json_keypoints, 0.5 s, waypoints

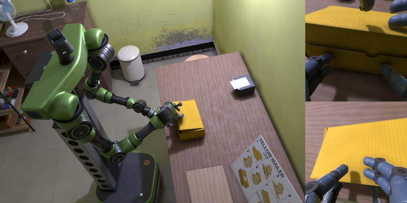R 474 183 898, 39 39 -84, 40 -89 -22, 26, tips 0 -22 145, 12 21 146, -12 20 146. L 418 192 819, 77 29 -58, 35 -94 0, 84, tips 0 51 145, 12 -50 147, -12 -50 147. Base. Camera 689 -866 2339, -21 61 -77, 98 14 -16
{"right": {"points": [427.5, 137.1, 998.7, 464.8, 203.7, 903.3, 483.2, 163.3, 893.2], "thumb": [0.0, -22.3, 145.3], "index": [11.5, 20.7, 146.5], "middle": [-11.5, 20.0, 146.2]}, "left": {"points": [325.8, 157.1, 888.1, 436.1, 143.0, 819.1, 399.3, 240.5, 819.1], "thumb": [0.0, 51.4, 145.3], "index": [11.5, -50.0, 146.8], "middle": [-11.5, -49.8, 146.9]}, "base": [0.0, 0.0, 0.000]}

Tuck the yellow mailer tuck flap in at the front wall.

{"right": {"points": [421.0, 133.5, 964.2, 458.1, 200.2, 868.8, 476.6, 159.6, 858.6], "thumb": [0.0, -22.0, 146.0], "index": [11.5, 20.9, 146.4], "middle": [-11.5, 20.9, 146.5]}, "left": {"points": [326.6, 157.5, 888.9, 436.8, 143.6, 819.8, 400.1, 240.8, 819.8], "thumb": [0.0, 51.3, 145.5], "middle": [-11.5, -49.6, 146.8]}, "base": [0.2, 0.0, 0.001]}
